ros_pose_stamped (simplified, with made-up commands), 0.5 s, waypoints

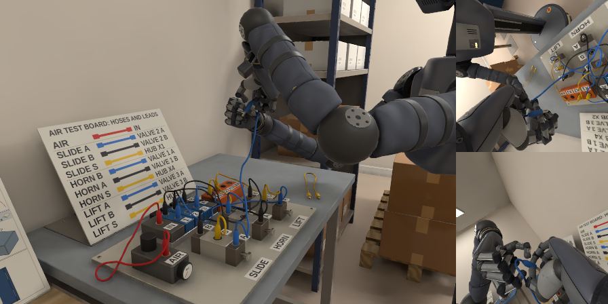R 563 96 1137, -34 94 6, 85 28 44, 0, tips 16 36 105, 19 56 108, 6 45 63, -10 43 56, -22 42 51. L 560 73 1147, 57 -57 -59, 81 26 53, 13, tips 17 -28 107, 17 -67 107, 6 -44 75, -10 -40 66, -21 -39 59. Base. Camera 448 938 1251, 18 -95 -25, -98 -19 0
right_pose: {position: {x: 0.5625, y: 0.0955, z: 1.1372}, orientation: {x: -0.257, y: -0.635, z: -0.544, w: 0.485}}
right_gripper: {position: 0.0000}
right_thumb: {thumb_x: 0.0159, thumb_y: 0.0360, thumb_z: 0.1052}
right_index: {index_x: 0.0190, index_y: 0.0557, index_z: 0.1082}
right_middle: {middle_x: 0.0061, middle_y: 0.0452, middle_z: 0.0629}
right_ring: {ring_x: -0.0102, ring_y: 0.0426, ring_z: 0.0560}
right_little: {little_x: -0.0218, little_y: 0.0417, little_z: 0.0508}
left_pose: {position: {x: 0.5596, y: 0.0731, z: 1.1468}, orientation: {x: 0.606, y: 0.655, z: -0.015, w: 0.451}}
left_gripper: {position: 0.0125}
left_thumb: {thumb_x: 0.0171, thumb_y: -0.0276, thumb_z: 0.1068}
left_index: {index_x: 0.0174, index_y: -0.0667, index_z: 0.1074}
left_middle: {middle_x: 0.0060, middle_y: -0.0436, middle_z: 0.0747}
left_ring: {ring_x: -0.0097, ring_y: -0.0404, ring_z: 0.0661}
left_little: {little_x: -0.0212, little_y: -0.0393, little_z: 0.0592}
base: {forward: 0.0000, left: 0.0000, turn_left: 0.000}

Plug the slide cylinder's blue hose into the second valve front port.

right_pose: {position: {x: 0.5625, y: 0.0957, z: 1.1374}, orientation: {x: -0.258, y: -0.635, z: -0.544, w: 0.484}}
right_thumb: {thumb_x: 0.0201, thumb_y: 0.0562, thumb_z: 0.0934}
right_index: {index_x: 0.0227, index_y: 0.0362, index_z: 0.0943}
right_middle: {middle_x: 0.0061, middle_y: 0.0452, middle_z: 0.0630}
right_ring: {ring_x: -0.0105, ring_y: 0.0421, ring_z: 0.0558}
right_little: {little_x: -0.0214, little_y: 0.0417, little_z: 0.0506}
left_pose: {position: {x: 0.5602, y: 0.0713, z: 1.1466}, orientation: {x: 0.606, y: 0.655, z: -0.014, w: 0.451}}
left_gripper: {position: 0.0051}
left_thumb: {thumb_x: 0.0171, thumb_y: -0.0326, thumb_z: 0.1068}
left_index: {index_x: 0.0174, index_y: -0.0612, index_z: 0.1079}
left_middle: {middle_x: 0.0068, middle_y: -0.0435, middle_z: 0.0747}
left_ring: {ring_x: -0.0098, ring_y: -0.0408, ring_z: 0.0656}
left_little: {little_x: -0.0210, little_y: -0.0393, little_z: 0.0593}
